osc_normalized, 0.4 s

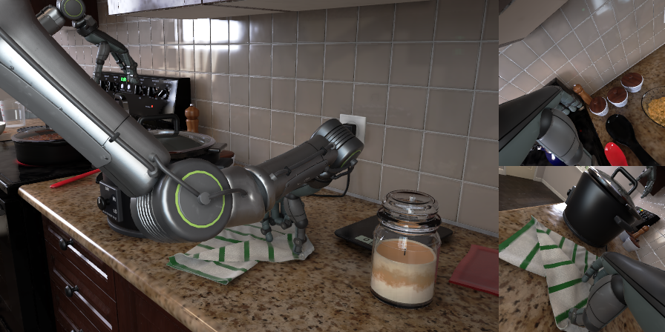R 653 -285 18, 6 -2 -100, -2 100 -2, 36, tips 18 22 148, 17 100 148, 7 52 88, -12 48 79, -26 46 71. L 688 496 307, 0 0 -100, -100 0 0, 114, tips 18 13 147, 25 -124 148, 5 -124 149, -15 -125 145, -33 -123 122. Camera 37 -846 403, 66 71 -26, 73 -68 0

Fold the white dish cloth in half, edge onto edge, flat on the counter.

[0.001, -0.072, 0.004, -0.012, -0.001, 0.001, -0.11, -0.001, -0.088, -0.003, 0.007, 0.092, -0.011, 0.000, 0.000, 0.000, 0.000, 0.000, 0.000, 0.000, 0.000, 0.000, 0.000, 0.000, 0.000, 0.000, 0.000, 0.000, -1.00, 0.000, 0.000, 0.000, 0.000, 0.000, 0.000, 0.000, 0.000, 0.000, 0.000, 0.000, 0.000, 0.000, 0.000, 0.000]
